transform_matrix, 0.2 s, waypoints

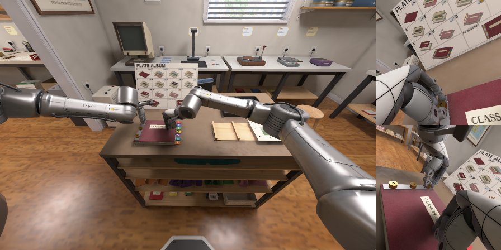R 636 110 43, 0 18 -98, 77 63 12, 0, tips 22 47 87, 18 52 135, 7 47 80, -11 44 72. L 694 261 54, 0 -1 -100, -95 -31 1, 11, tips 16 -36 134, 26 -63 135, 6 -63 136, -11 -46 60. Base. Head 0 42. Camera 138 1 516, 74 0 -67, 0 -100 0
right matrix: -0.642 0.767 0.004 0.636 0.755 0.630 0.181 0.110 0.137 0.119 -0.983 0.043; gripper: 0.000; thumb: 0.022 0.047 0.087; index: 0.018 0.052 0.135; middle: 0.007 0.047 0.080; ring: -0.011 0.044 0.072
left matrix: 0.311 -0.950 -0.005 0.694 -0.950 -0.311 -0.009 0.261 0.007 0.007 -1.000 0.054; gripper: 0.011; thumb: 0.016 -0.036 0.134; index: 0.026 -0.063 0.135; middle: 0.006 -0.063 0.136; ring: -0.011 -0.046 0.060
base: 0.000 0.000 0.000
head: 0.001 0.732

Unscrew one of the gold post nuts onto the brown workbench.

right matrix: -0.640 0.768 -0.001 0.637 0.756 0.630 0.176 0.110 0.136 0.112 -0.984 0.034; thumb: 0.022 0.048 0.087; index: 0.016 0.067 0.138; middle: 0.006 0.047 0.080; ring: -0.011 0.043 0.072
left matrix: 0.739 -0.674 -0.003 0.694 -0.674 -0.739 -0.002 0.260 -0.001 0.004 -1.000 0.052; gripper: 0.000; thumb: 0.014 -0.043 0.132; index: 0.024 -0.056 0.133; middle: 0.006 -0.055 0.132; ring: -0.011 -0.047 0.061
head: 0.003 0.733
